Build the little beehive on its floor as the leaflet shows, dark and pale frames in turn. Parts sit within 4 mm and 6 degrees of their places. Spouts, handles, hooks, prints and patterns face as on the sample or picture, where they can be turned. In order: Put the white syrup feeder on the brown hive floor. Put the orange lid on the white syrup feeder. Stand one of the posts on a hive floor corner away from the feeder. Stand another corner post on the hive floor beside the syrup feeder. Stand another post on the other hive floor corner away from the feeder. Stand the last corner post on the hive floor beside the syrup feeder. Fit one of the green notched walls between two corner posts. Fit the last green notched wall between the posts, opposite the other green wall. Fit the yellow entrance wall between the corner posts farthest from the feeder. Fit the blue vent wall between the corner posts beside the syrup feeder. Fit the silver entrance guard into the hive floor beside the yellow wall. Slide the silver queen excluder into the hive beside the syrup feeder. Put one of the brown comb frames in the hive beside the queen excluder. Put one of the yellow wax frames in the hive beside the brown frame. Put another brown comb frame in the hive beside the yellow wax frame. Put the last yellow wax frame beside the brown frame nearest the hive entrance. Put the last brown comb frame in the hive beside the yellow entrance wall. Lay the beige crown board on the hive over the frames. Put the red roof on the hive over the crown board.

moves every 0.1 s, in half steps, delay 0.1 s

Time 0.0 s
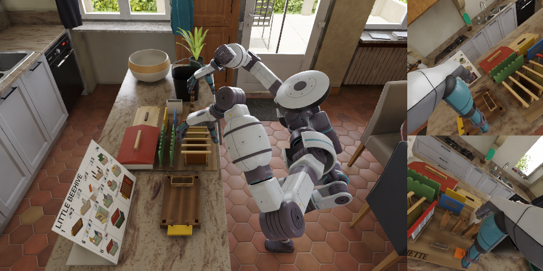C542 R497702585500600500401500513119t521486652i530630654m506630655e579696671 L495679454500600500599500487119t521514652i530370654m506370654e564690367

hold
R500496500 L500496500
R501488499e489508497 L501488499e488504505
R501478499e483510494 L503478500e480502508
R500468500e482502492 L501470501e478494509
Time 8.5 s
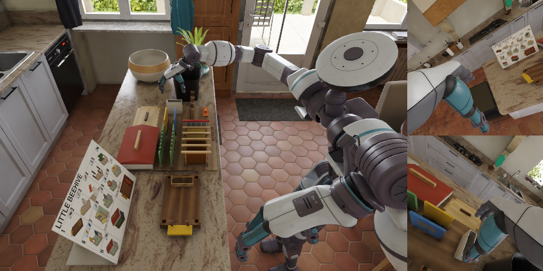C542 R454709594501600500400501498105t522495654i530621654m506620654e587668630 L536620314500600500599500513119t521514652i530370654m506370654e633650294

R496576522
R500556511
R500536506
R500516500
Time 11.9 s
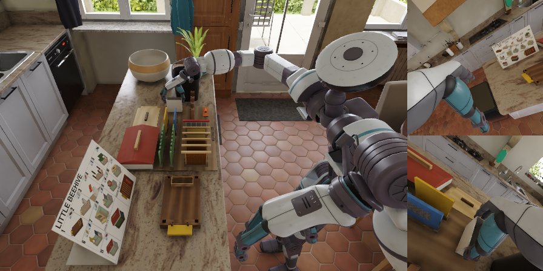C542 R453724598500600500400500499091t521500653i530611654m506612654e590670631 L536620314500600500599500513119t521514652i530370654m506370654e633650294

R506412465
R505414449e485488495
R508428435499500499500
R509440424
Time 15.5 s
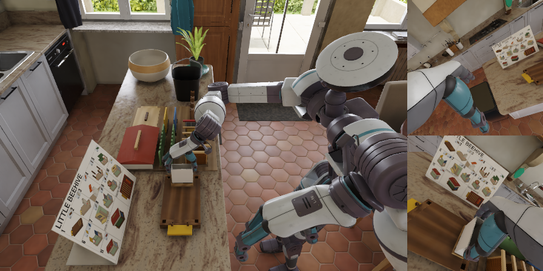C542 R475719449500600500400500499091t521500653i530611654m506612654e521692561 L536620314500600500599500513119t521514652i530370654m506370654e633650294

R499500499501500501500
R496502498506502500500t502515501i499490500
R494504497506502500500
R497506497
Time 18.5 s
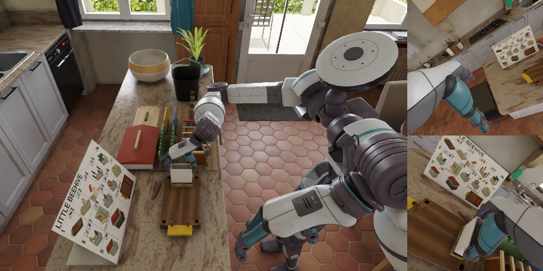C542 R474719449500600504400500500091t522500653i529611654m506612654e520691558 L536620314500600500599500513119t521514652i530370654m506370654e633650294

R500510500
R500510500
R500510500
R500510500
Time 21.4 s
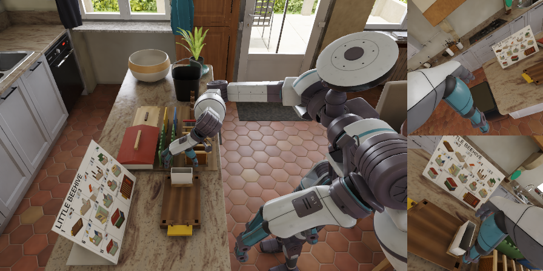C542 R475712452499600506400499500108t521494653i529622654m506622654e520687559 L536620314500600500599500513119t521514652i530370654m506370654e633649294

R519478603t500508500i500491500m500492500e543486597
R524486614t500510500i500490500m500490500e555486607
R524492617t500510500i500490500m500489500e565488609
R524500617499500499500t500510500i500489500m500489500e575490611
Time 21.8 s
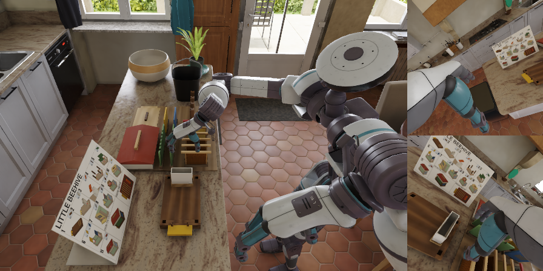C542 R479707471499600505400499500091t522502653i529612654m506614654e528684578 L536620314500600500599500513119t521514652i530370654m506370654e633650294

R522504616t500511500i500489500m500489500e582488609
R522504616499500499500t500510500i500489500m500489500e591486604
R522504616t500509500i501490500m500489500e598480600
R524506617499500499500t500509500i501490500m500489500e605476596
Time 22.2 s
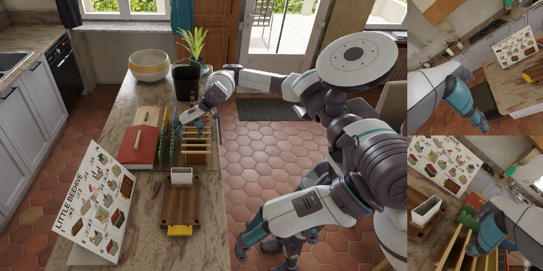C542 R483707495500600504400500499064t522514654i529598654m506600655e544682600 L536620314500600500599500513119t521514652i530370654m506370654e633650294

R524506617t500509500i500489500m500489500e610472592
R524502617t500510500i500489500m500489500e615464587
R522504616497500500500t500510500i500491500m500495500
R522504616t500511500i500496500m500495500
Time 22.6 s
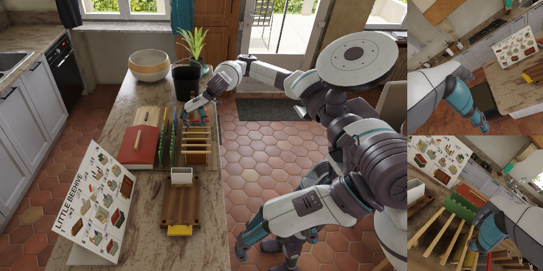C542 R489709522500600503400500499036t522527654i530583654m506584655e572674623 L536620314500600500599500513119t521514652i530370654m506370654e633650294

R524504617t500501500m500498500
R525504616t500504498i500496499m500495499
R524504617t500502500i500499500m500498500
R522504616497500500500t500503500
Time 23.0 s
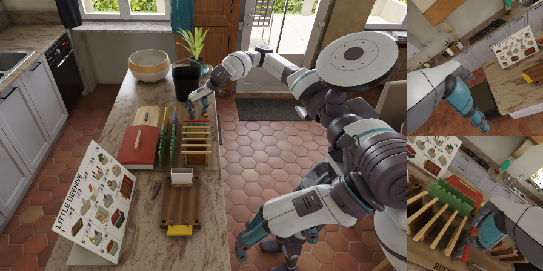C542 R493709543500600502400500499027t522532653i530580654m506581654e592666632 L536620314500600500599500513119t521514652i530370654m506370654e633650294

R522504616t500506499i500498500m500499500
R524508617t500501500i500500501m500499500
R522512616t500502500i500499500e599450507
R522522610t500499501i500501500e586462502
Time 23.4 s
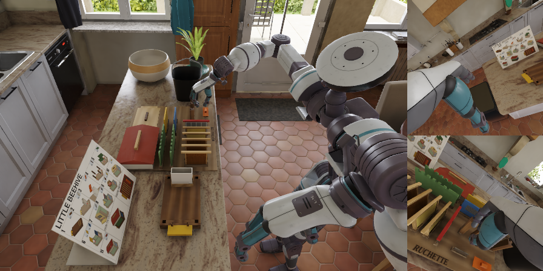C542 R498711569500600501400500499021t522537653i530578655m506579654e620650637 L536620314500600500599500513119t521514652i530370654m506370654e633650294

R520532601497500500500m500501500
R518546590
R515558578
R512568560
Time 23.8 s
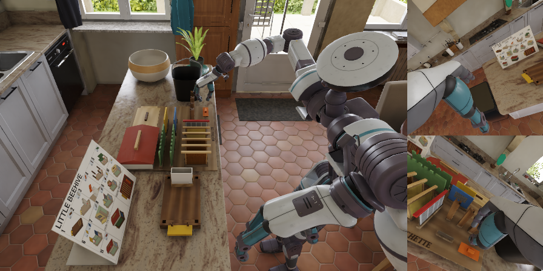C542 R502718589500600500400500498022t522537653i530579654m506579654e632644636 L536620314500600500599500513119t521514652i530370654m506370654e633650294

R508572544
R505576528
R504574519
R502560509
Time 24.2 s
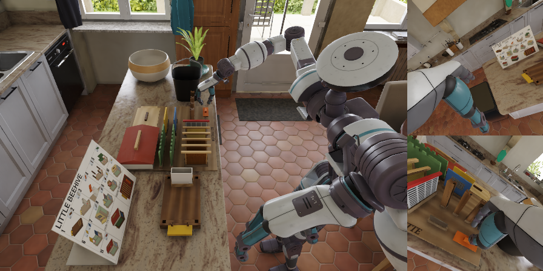C542 R503731597500600500400500499022t522537653i530579654m506580654e632644636 L536620314500600500599500513119t521514652i530370654m506370654e633650294

R501540501
R500518500
hold
R500498500
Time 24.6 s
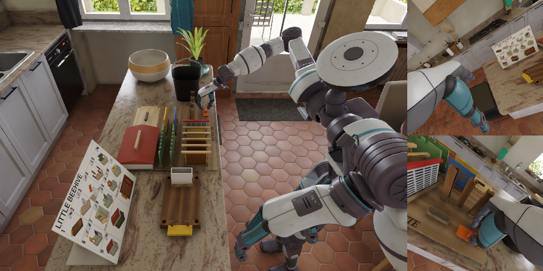C542 R503740599500600500400500499022t522537653i530579654m506580654e630645637 L536620314500600500599500513119t521514652i530370654m506370654e633650294

hold
R500502500t500503500i500499500m500498500
R500512500t500506500i500496500m500495500
R501520499m500495500
R501524499t500505500i500495500m500495500
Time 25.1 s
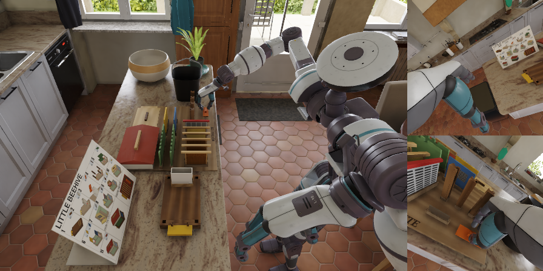C542 R503741599500600500400500499018t522539654i530577655m506578655e630645637 L536620314500600500599500513119t521514652i530370654m506370654e633650294

R501522501t500505500i500495500m500495500
R501516501t499500500i500495500m500495500
R500510500t500502499i500499500m500499500
Rt500509497i500496498m500499498
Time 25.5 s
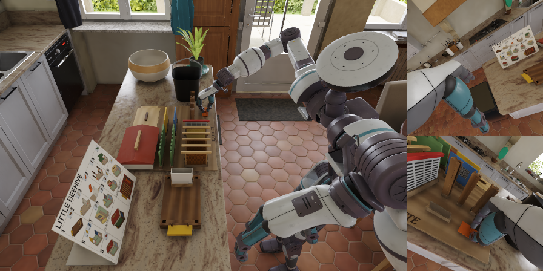C542 R503745599500600500400500499009t522542654i530572655m506572655e628646637 L536620314500600500599500513119t521514652i530370654m506370654e633650294

Rt501515495i500494497m500498498
Rt502516495i499492497m500496498
hold
R500500500t502514496
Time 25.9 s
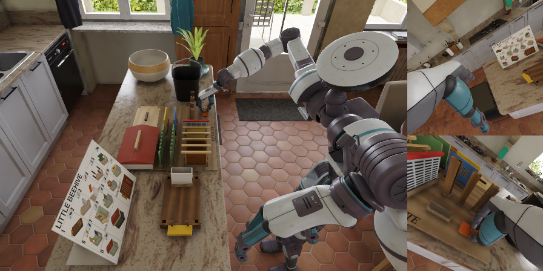C542 R503745599500600500400500499007t521545653i530572654m505572654e628646637 L536620314500600500599500513119t521514652i530370654m506370654e633650294

R500492500e506504500
R500476500
R499452499
R499430496
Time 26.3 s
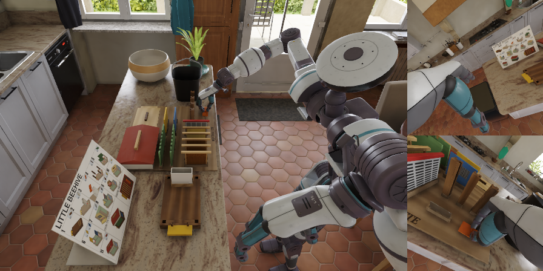C542 R503742599500600500400500499007t521545653i529573654m505572654e630645637 L536620314500600500599500513119t521514652i530370654m506370654e633650294

R498414486500498500500
R495408477500496500500
R493412466499490499500e506502500
R491420454499484499500
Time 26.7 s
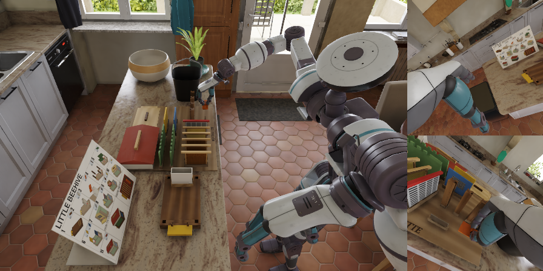C542 R503725595500600500400500497007t521545653i529573654m505572654e633643636 L536620314500600500599500513119t521514652i530370654m506370654e633650294

R487430441500476500500
R486440431500472500500
R483452420499470499500
R481464411499470499500
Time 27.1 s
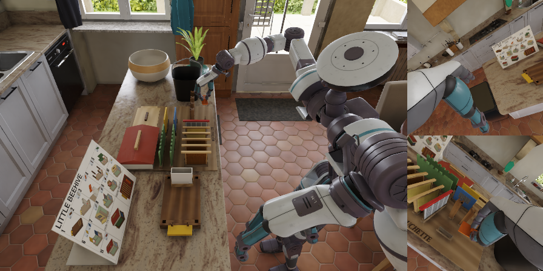C542 R501713585500600500402500482007t521545653i529573654m505572654e630645637 L536620314500600500599500513119t521514652i530370654m506370654e633650294

R479476400500468500500
R477484393499466501500
R478490387499464501500
R478494384499462499500
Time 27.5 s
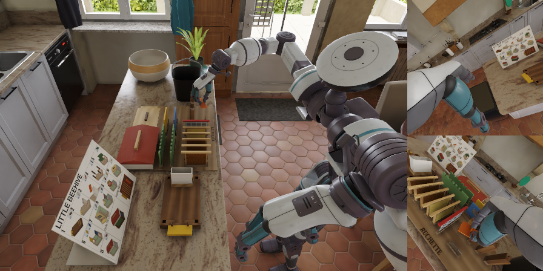C542 R497706562500600500409500458007t521545653i529573654m505572654e613654636 L536620314500600500599500513119t521514652i530370654m506370654e633650294

R476494383500462500500
R476494383500462500500
R476494383500464500500e394552470
R478494382499464499500e387548460
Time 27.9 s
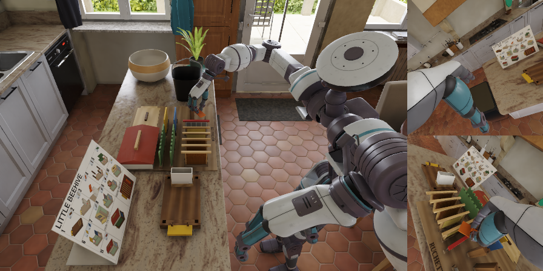C542 R493705541500600500422500438007t521545653i529573654m505572654e597663633 L536620314500600500599500513119t521514652i530370654m506370654e633650294

R478494382497462500500e389544453
R479498383497462500500
R478494384499464501500
R478494384500464500500
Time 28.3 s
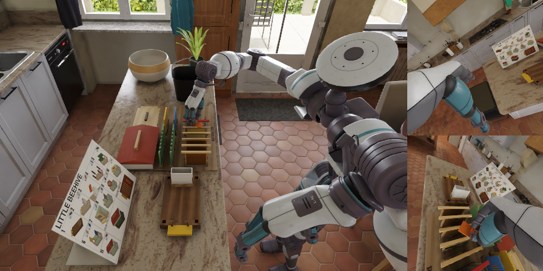C542 R488704514500600499444499417007t521545653i529573654m505572654e568675620 L536620314500600500599500513119t521514652i530370654m506370654e633650294

R476494383500464500500
R476494383499462501500e396524417
R478496382499462501500e402518411
R476496383499464501500
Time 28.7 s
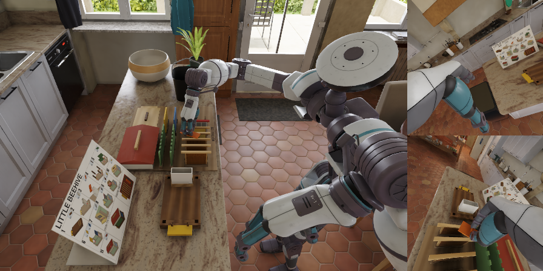C542 R483703490500600499467500406007t521545653i529573654m505572654e547681603 L536620314500600500599500513119t521514652i530370654m506370654e633650294

R479498383500464500500
R478506384500466500500
R478514387500470503500
R480524396500478503500e443512409
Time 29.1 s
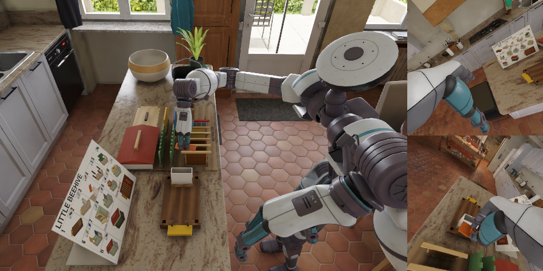C542 R480703469500600500489500401007t521545653i529573654m505572654e533684587 L536620314500600499599500513119t521514652i530370654m506370654e633650294

R485536416500486500500e460512430
R490544442
R496544469499498501500
R499532490
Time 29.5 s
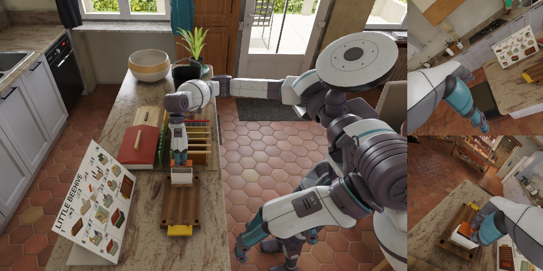C542 R476710451501600500501500400007t521545653i529573654m505572654e524687571 L536620314500600500599500513119t521514652i530370654m506370654e633650294

R500516500
hold
hold
hold
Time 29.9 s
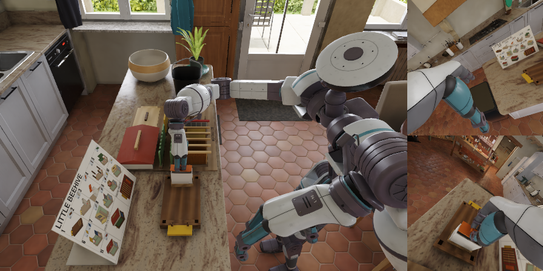C542 R476714450500600499501499400007t521545653i529573654m505572654e525690570 L536620314500600500599500513119t521514652i530370654m506370654e633650294

R500502500500498500500
R500504500503496500500
R501508501503496500500
R500510500
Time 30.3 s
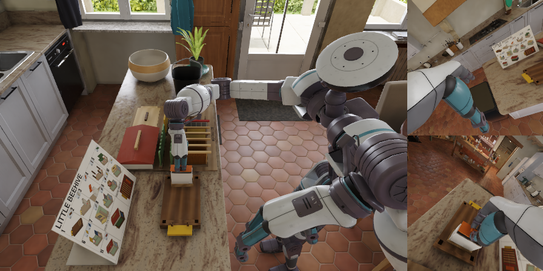C542 R476715450500600500502500400007t521545653i529573654m505572654e525690570 L536620314500600500599500513119t521514652i530370654m506370654e633650294

R500512500
R500512500
R500512500
R500512500
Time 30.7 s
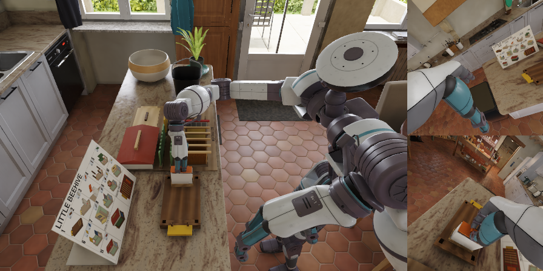C542 R476717450500600501503501400007t521545653i529573654m505572654e525691570 L536620314500600500599500513119t521514652i530370654m506370654e633650294

R500508500
hold
hold
hold
hold
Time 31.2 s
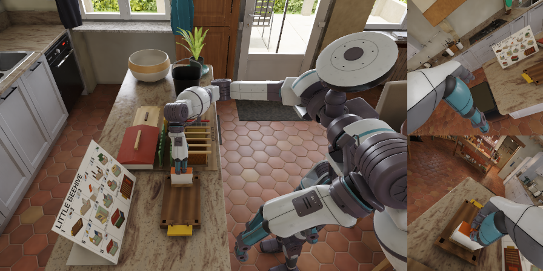C542 R476719450500600501503501400007t521545653i529573654m505572654e525691570 L536620314500600500599500513119t521514652i530370654m506370654e633650294

Rt501506498i500496498m500498499
R500500500t499500500i500499500m500499500
R500498500t500499500i500501500m500501500
hold
Rt500500499i500501500m500502500
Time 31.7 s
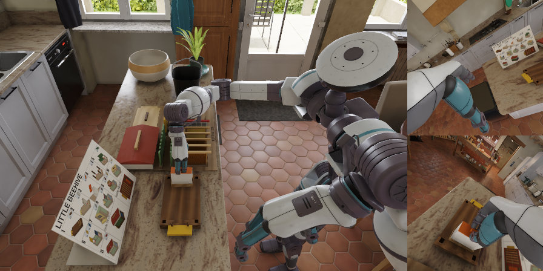C542 R476718450500600501503501400010t521543653i529574654m505573655e525691570 L536620314500600500599500513119t521514652i530370654m506370654e633650294

Rt500499500i500501500
R500496500t500495500i500505500m500505500
R500494500t500492500i500508500m500507500
R500486500i500506500
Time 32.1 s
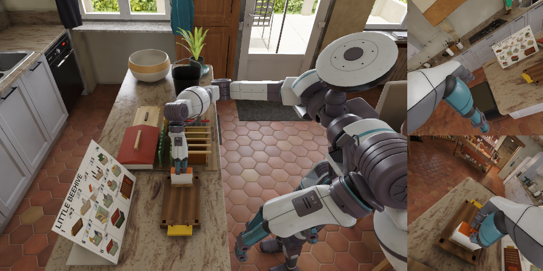C542 R476718450499600501503501400017t521540653i529577654m505577654e525691570 L536620314500600500599500513119t521514652i530370654m506370654e633650294

R500478500
R500468500
R500464500
R500470500m501500500
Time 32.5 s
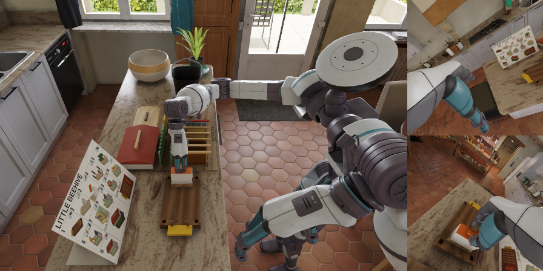C542 R476712450499600501503501400026t521535653i529582654m505582655e524689569 L536620314500600500599500513119t521514652i530370654m506370654e633650294

R500480500
hold
R500496500
hold
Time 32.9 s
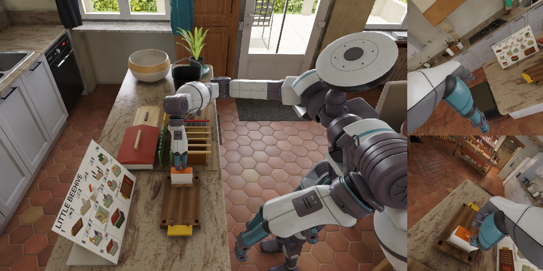C542 R476710450500600501503501400026t521535653i529582654m506582655e524688569 L536620314500600500599500513119t521514652i530370654m506370654e633650294

hold
Rt500499501i500502501m500499499
Rt500489503i499514503m500490493
Rt500472503i496531503m501475471
Rt501464500i494539498m502474451
Rt501464496i494531495m502486456
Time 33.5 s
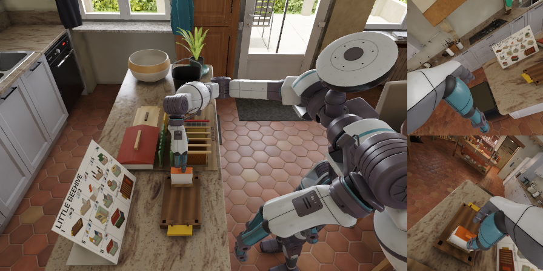C542 R476709450499600501503501400047t521516656i527606658m507561634e524688569 L536620314500600500599500513119t521514652i530370654m506370654e633650294

Ri496516495m501499472
Rm501501487
Rm500500494
hold
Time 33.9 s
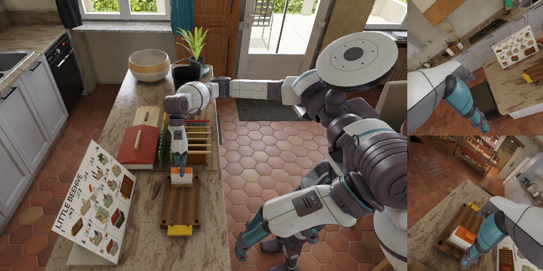C542 R476709450499600501503501400082t522487652i522625654m509555595e524688569 L536620314500600500599500513119t521514652i530370654m506370654e633650294

R500500503t500506501i500497500m500500499
R501500513t500509501i500494500
R502500528500502500500t500511501i500492500e513494526
R502498552500508500500t500511500i500492499e524492546
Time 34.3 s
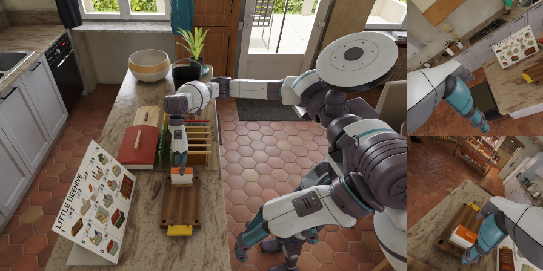C542 R476709451499600501503501400072t522494653i522618656m509554593e524688570 L536620314500600500599500513119t521514652i530370654m506370654e633650294

R504496572500514500500t499511500i499492499e536492565
R505498591499526499500t499511500i499491500e549494580
R506498595499534499500t500510500i500490500e559490587
R506496598500538500500t500511500i500489500
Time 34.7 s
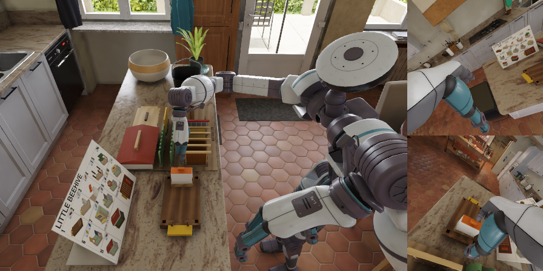C542 R477709467500600500489500401052t521508653i521607655m509554593e531686582 L536620314500600500599500513119t521514652i530370654m506370654e633650294

R507498597500538500500t500510500i500489500
R506496595500540500500t500510500i500489500
R506498595501540499500t500509500i501489500
R506498595501538499500t500509500i501495500
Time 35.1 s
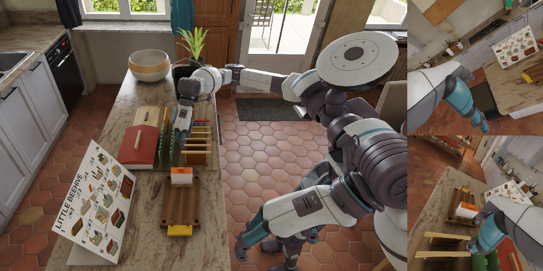C542 R478708486500600500462500407033t521520653i521593655m509554593e544684600 L536620314500600500599500513119t521514652i530370654m506370654e633650294

R505496596500538500500t500509500i501495500
R505498596500540500500t500500499i500496500e574472562
R506498595500540500500t501499500i500499500e574470557
R505496594500538500500t500501500i500498500e573470552
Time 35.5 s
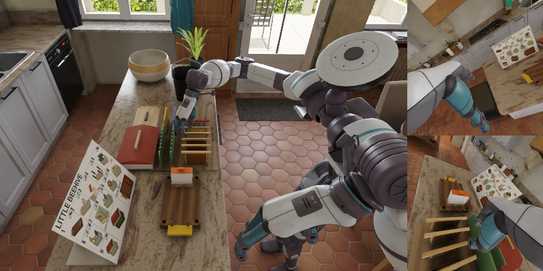C542 R479708506500600500438500421023t521527653i522587655m509554593e559679614 L536620314500600500599500513119t521514652i530370654m506370654e633650294

R505496594500538500500i500497500e572470548
R506500595501538499500t500501500i500499500
R505498596501540499500t500502500i500499500
R506496595500540500500t500502500
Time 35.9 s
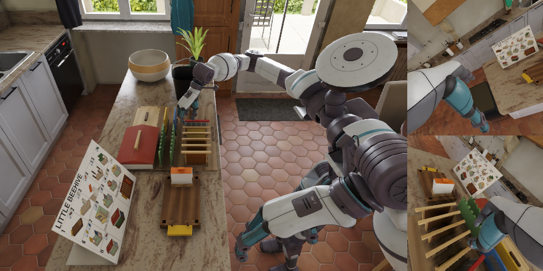C542 R480707526500600500419500441021t521529653i523585655m509554593e574673624 L536620314500600500599500513119t521514652i530370654m506370654e633650294

R506498595500540500500
R506496595501538501500
R505496594501538501500
R505500594501540499500
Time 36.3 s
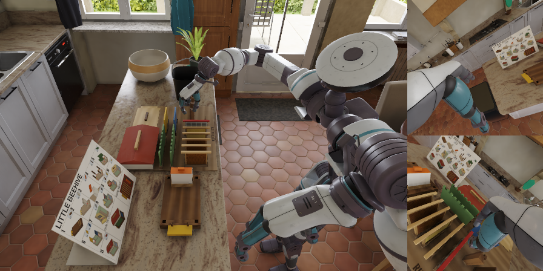C542 R481706545500600500406500466019t522530653i523585655m509554593e588667630 L536620314500600500599500513119t521514652i530370654m506370654e633650294

R505502596501540499500
R505504599500536500500
R506508595501530501500
R505514585503520500500
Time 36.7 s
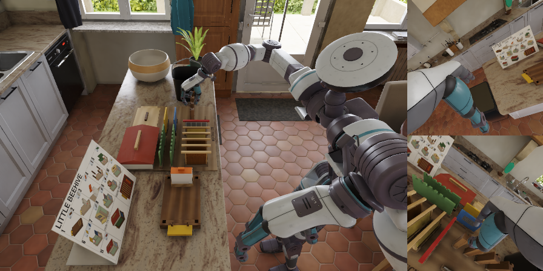C542 R482707565500600499400500492019t522530653i523585655m509554593e600662634 L536620314500600500599500513119t521514652i530370654m506370654e633650294

R504518567501510499500
R503522538
R501522516
R500512503501500501500
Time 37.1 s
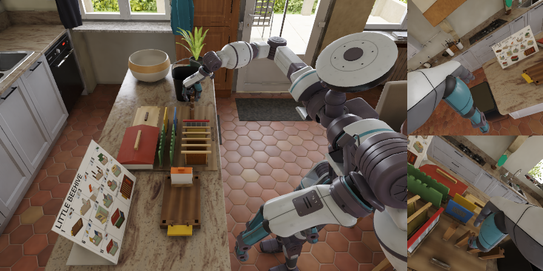C542 R483711577501600499400501499019t521530653i523585655m509554593e608658636 L536620314500600500599500513119t521514652i530370654m506370654e633650294

R500504500
hold
hold
R500512500
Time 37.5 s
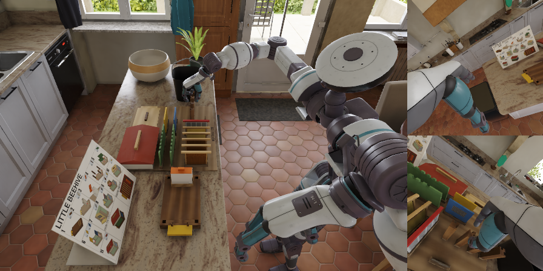C542 R482712577500600500400500499019t521530653i523585655m509554593e608658636 L536620314500600500599500513119t521514652i530370654m506370654e633650294

R500526500t500502500i500498500
R500542500t500505500i501495500
R500550500i501494500
R500544500499500501500t500505500i501495500
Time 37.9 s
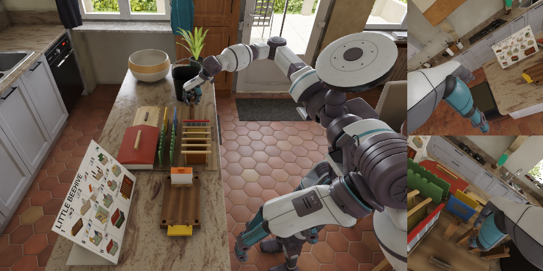C542 R483718577501600500400501499014t522533653i523582655m509554593e608658636 L536620314500600500599500513119t521514652i530370654m506370654e633650294

R501532501t500504500i500495500
R501516501t500504500i500495500
R501508499t499500500i500499500
Rt500506498i501494498m500500498
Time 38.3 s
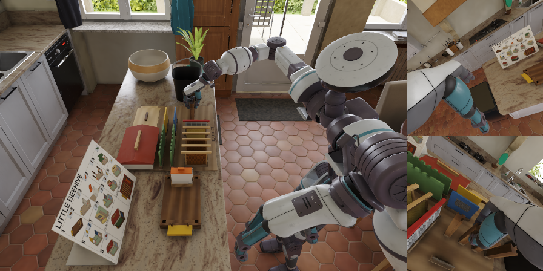C542 R483723577500600499400500499009t522537654i523577655m509554593e608658636 L536620314500600500599500513119t521514652i530370654m506370654e633650294

Rt501513496i502488496m500499496
Rt502518494i503483494
Rt502517495m500500496
R500498500m500500496
